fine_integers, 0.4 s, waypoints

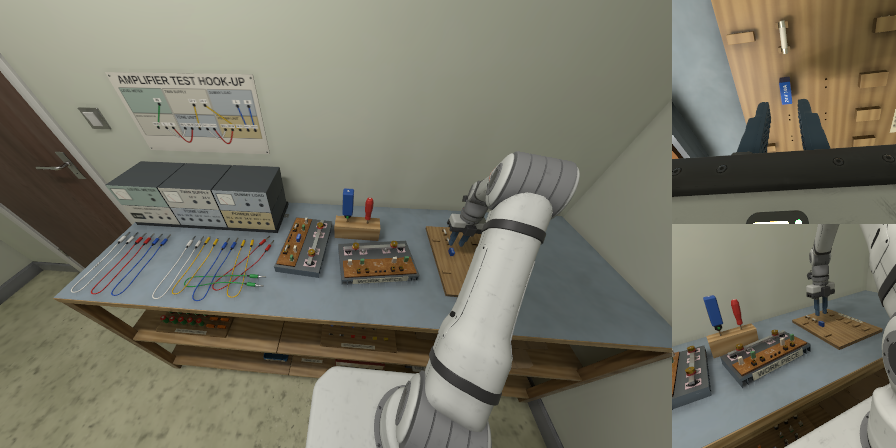R 618 -252 82, -1 1 -100, -3 -100 -1, 27. Base. Camera 7 156 717, 73 6 -68, 9 -100 0
61826,-25154,8195,-31305,478,160,2702,0,0,0

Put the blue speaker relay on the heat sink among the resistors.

61917,-25388,3227,-31390,41,-19,2702,3,2,-1
